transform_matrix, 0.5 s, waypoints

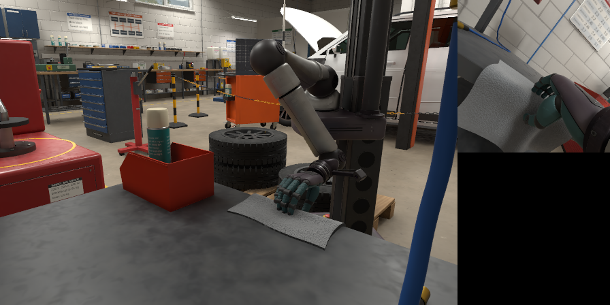R 245 459 -9, 44 45 -78, 55 55 63, 54, tips 15 13 124, 20 82 125, 4 82 125, -13 81 122, -28 83 109. Camera 430 1182 346, -3 -97 -26, -100 3 0
matrix: -0.713 0.549 0.437 0.245 0.702 0.554 0.448 0.459 0.004 0.626 -0.780 -0.009; gripper: 0.054; thumb: 0.015 0.013 0.124; index: 0.020 0.082 0.125; middle: 0.004 0.082 0.125; ring: -0.013 0.081 0.122; little: -0.028 0.083 0.109

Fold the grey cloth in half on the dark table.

matrix: -0.713 0.550 0.436 0.251 0.702 0.555 0.448 0.465 0.004 0.625 -0.781 -0.009; gripper: 0.053; index: 0.021 0.081 0.126; middle: 0.004 0.081 0.125
